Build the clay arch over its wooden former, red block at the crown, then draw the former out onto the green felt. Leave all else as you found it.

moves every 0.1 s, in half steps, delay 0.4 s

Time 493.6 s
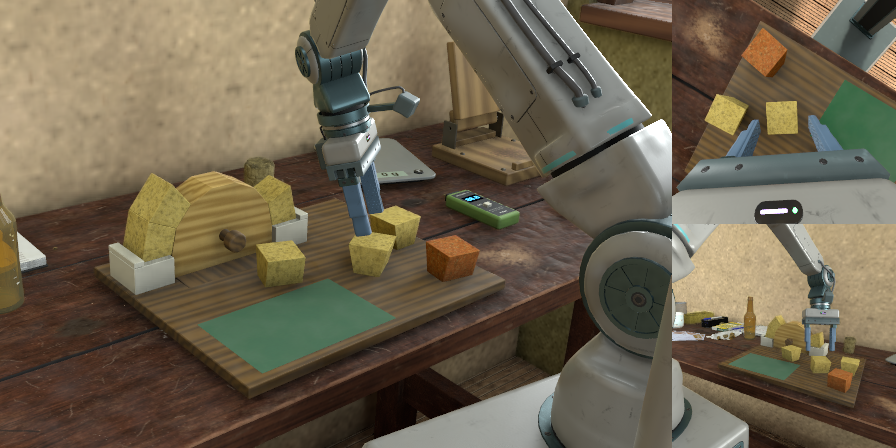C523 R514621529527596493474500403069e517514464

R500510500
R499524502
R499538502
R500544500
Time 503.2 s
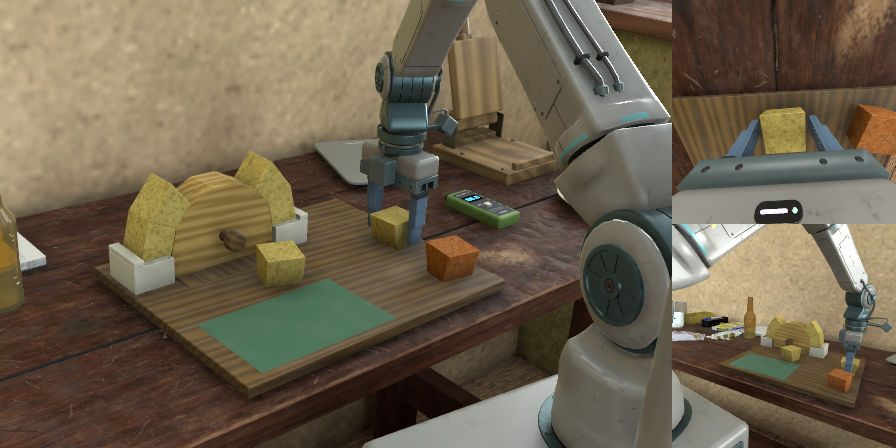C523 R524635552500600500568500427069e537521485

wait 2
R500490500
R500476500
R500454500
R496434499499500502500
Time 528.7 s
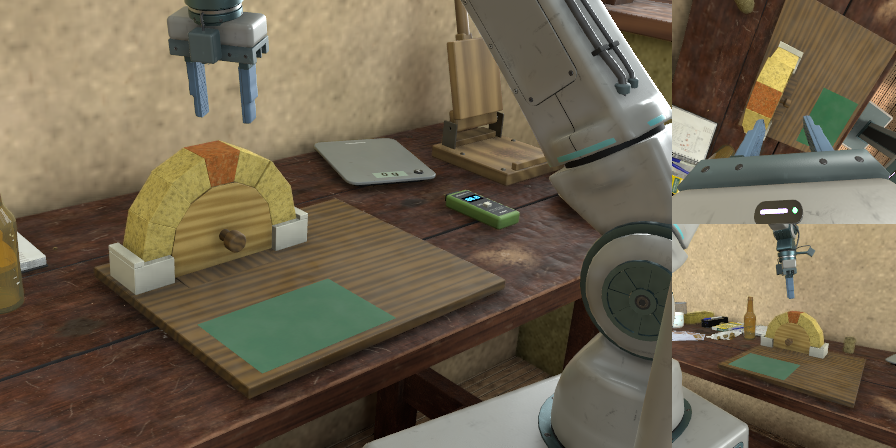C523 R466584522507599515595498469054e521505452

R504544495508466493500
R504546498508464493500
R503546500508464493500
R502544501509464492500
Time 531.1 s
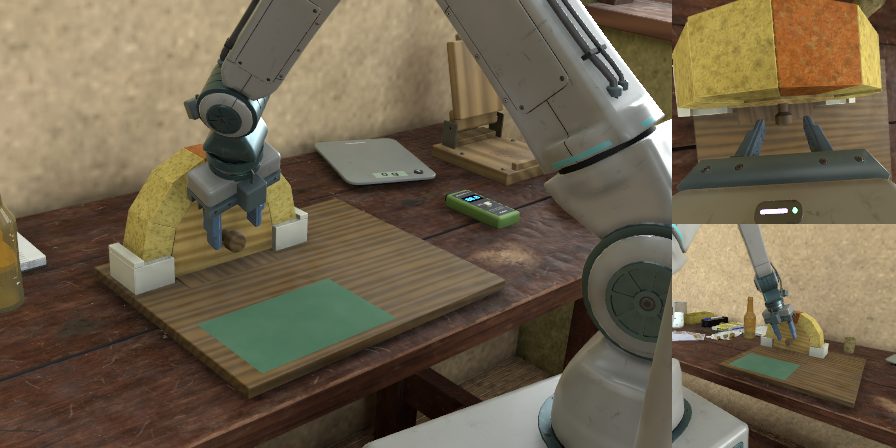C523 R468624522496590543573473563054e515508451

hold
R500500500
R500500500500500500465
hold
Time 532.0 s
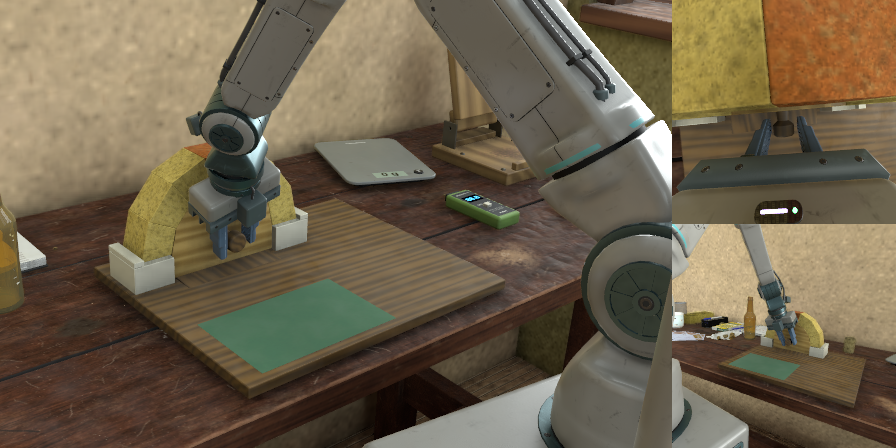C523 R468629525495590543573474563027e512512454

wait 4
R501500498
hold
R505500496
R508500493
R509502492
R507500490
R507500490e504496501
R505500494
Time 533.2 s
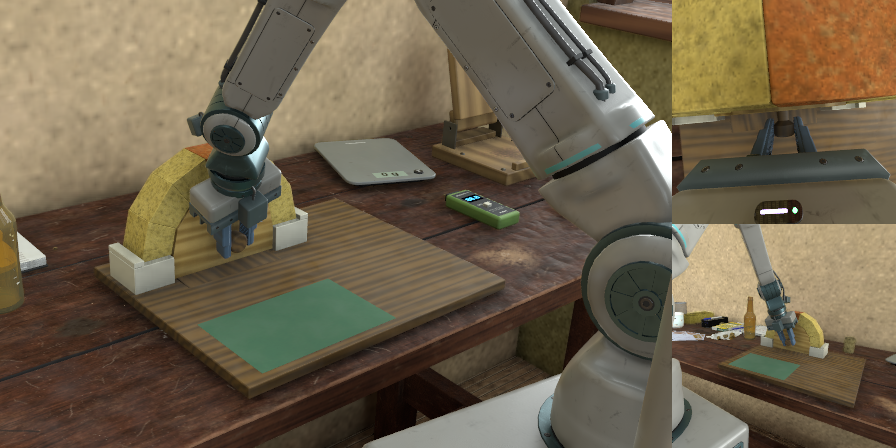C523 R469629524495590543573474563027e512512454

R505500496
R504500495
hold
hold
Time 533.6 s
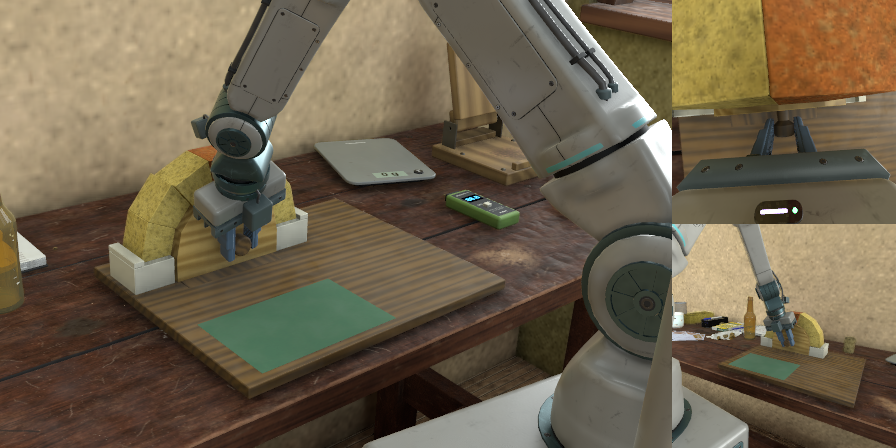C523 R470629522495590543574474563027e512511453

R500500500
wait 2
R502500497
R506500495
R511502488
R515502484498500499500
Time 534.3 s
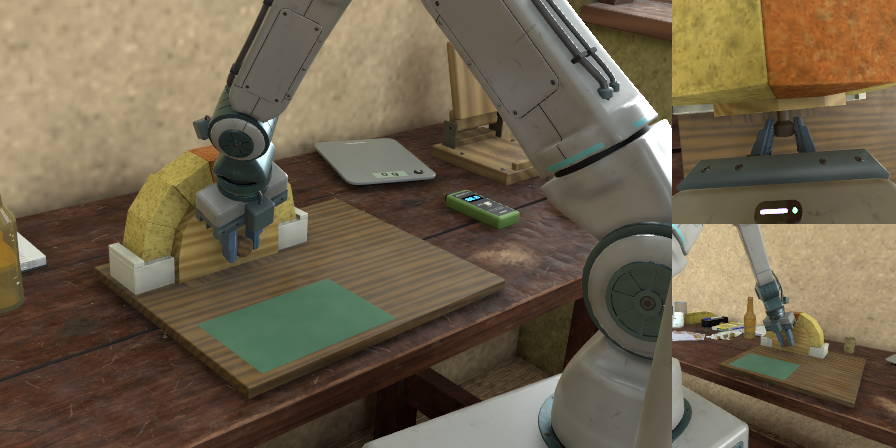C523 R471629522495590543573474563027e513510453

R521500476498500496500
R525500471496500495500
R529500469495500494500
R531498466493500492500
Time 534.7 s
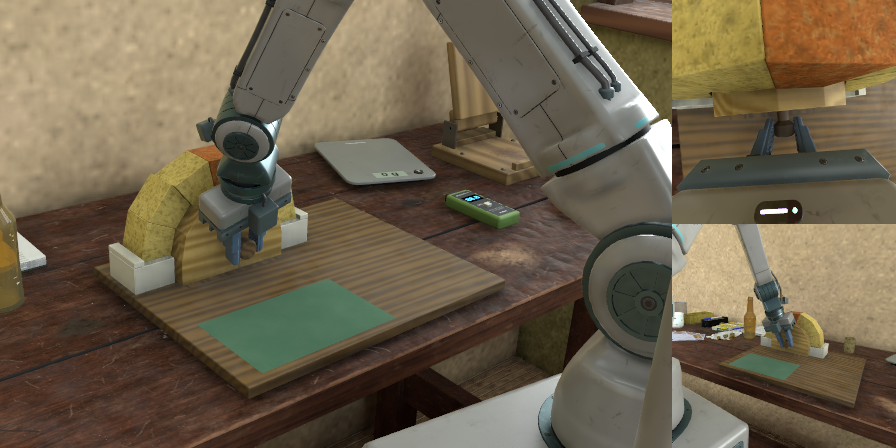C523 R472630520495590543573474563027e513510452

R533498460495500494500
R534500455496500495500
R537500448
R539500442
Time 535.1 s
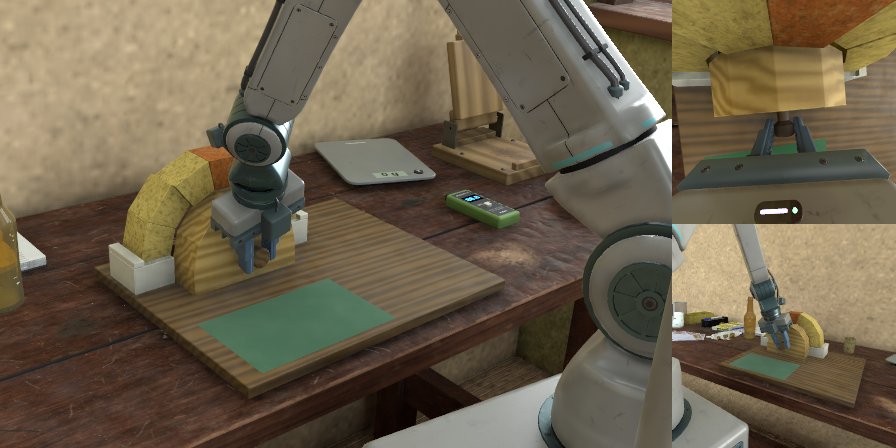C523 R478630514497592540573474564027e515507450

R542500439498500499500
R542500439
R539500442
R534500445
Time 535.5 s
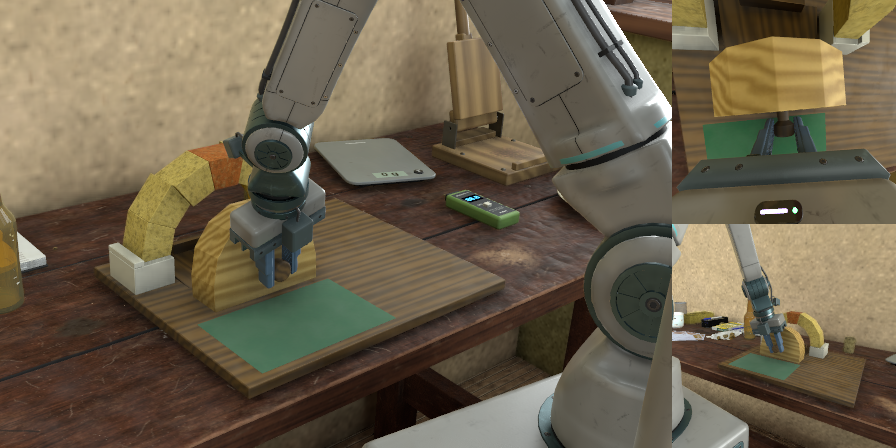C523 R485629503500593537572474564027e518503445

R525500464
R515500481
R506500492
hold
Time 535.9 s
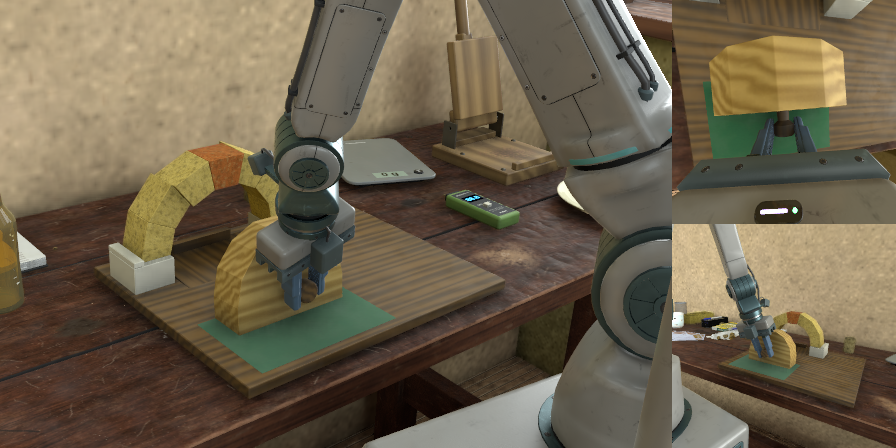C523 R494629490500593537572474565027e520499435

hold
hold
R500500500500500500535
hold
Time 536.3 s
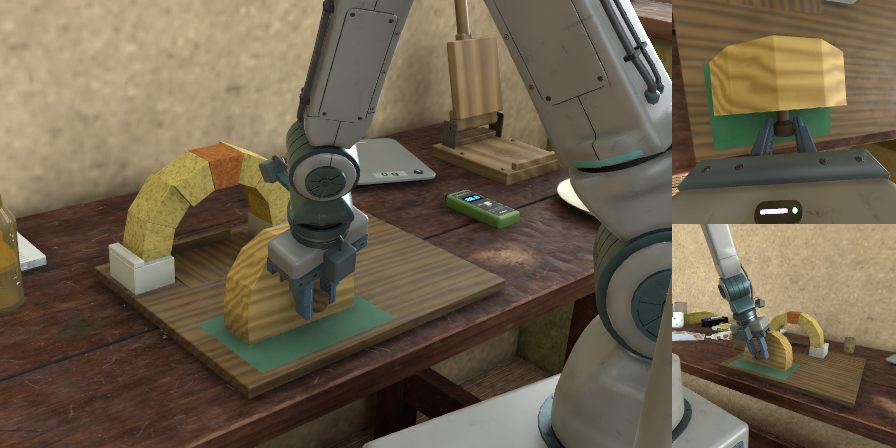C523 R496629486500593537572474565027e520497430

hold
hold
R501494498
R500482493
R501464486
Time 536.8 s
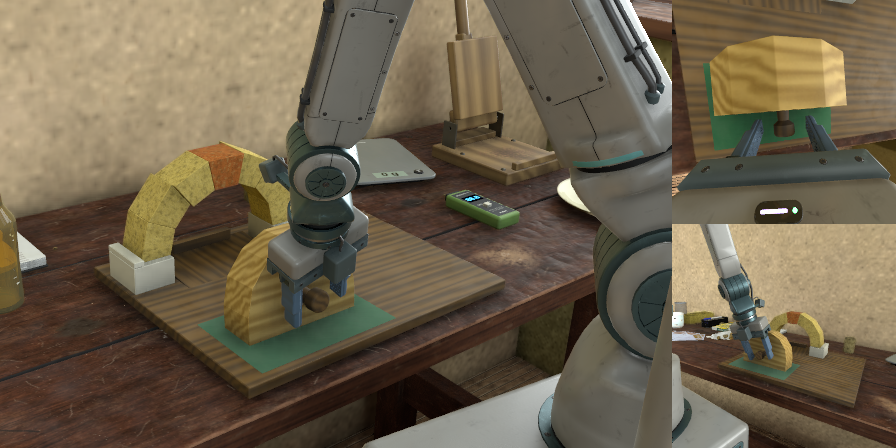C523 R496629486500593537572474565062e520497430

R501442476
R501426468
R504418465
R504422465
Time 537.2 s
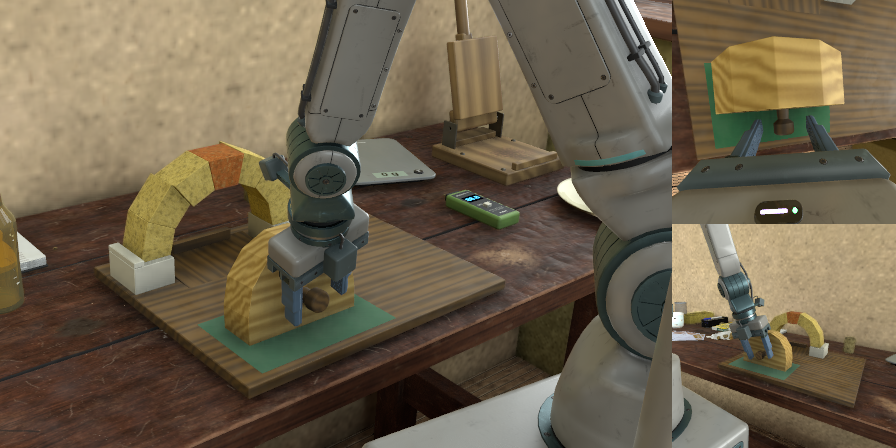C523 R496628486500593537572474565062e522496430

R503432470
R500448477
R501466486
R500482493
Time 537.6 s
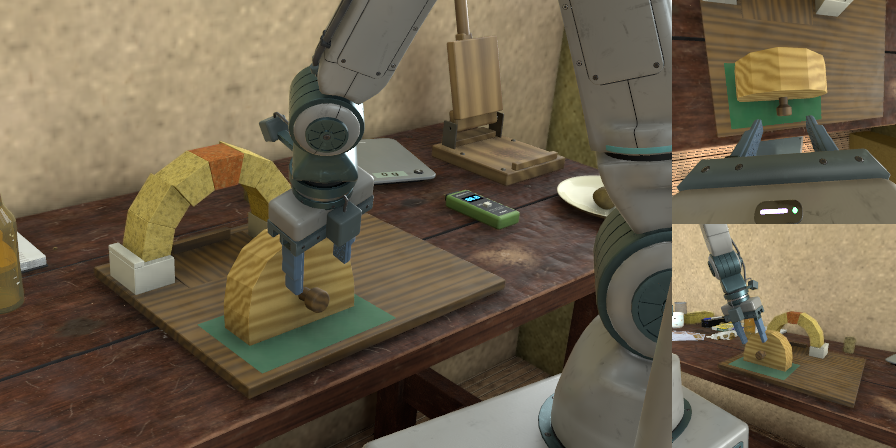C523 R497613479500593537572474565062e539488425

R500492497
hold
hold
hold
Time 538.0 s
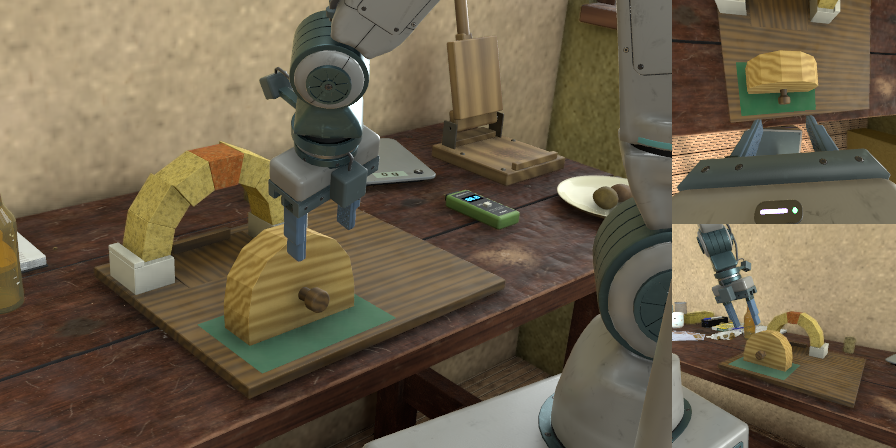C523 R497601474500593537572474565062e552485421

hold
hold
hold
hold
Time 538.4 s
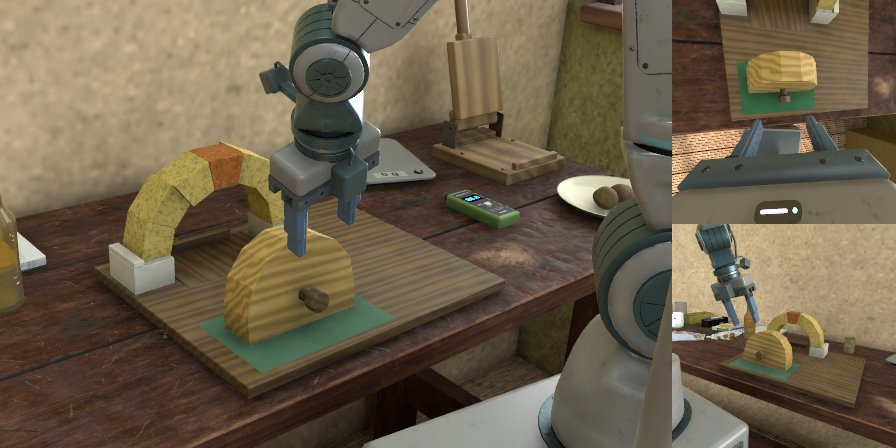C523 R497600474500593537572474565062e553485421

hold
hold
hold
hold
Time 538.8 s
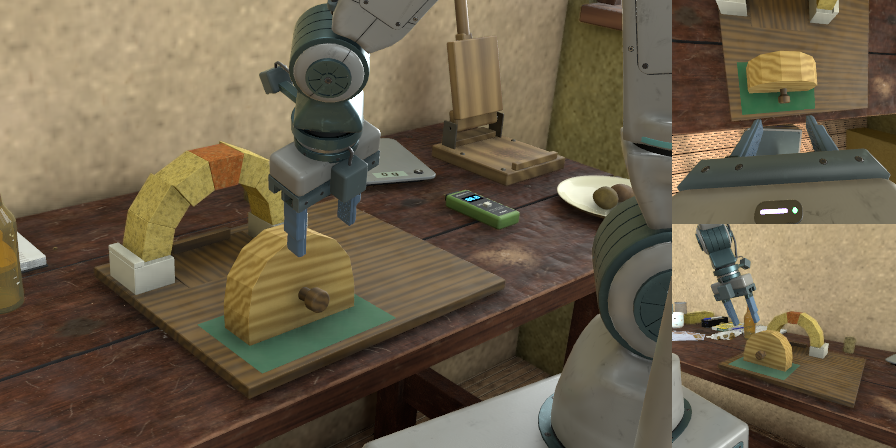C523 R497600474500593537572474565062e553485421

hold
hold
hold
hold
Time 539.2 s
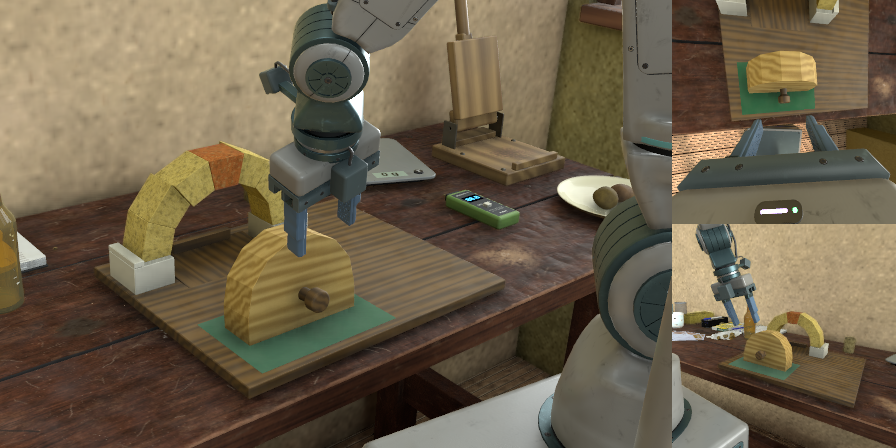C523 R497600474500593537572474565062e553485421

done
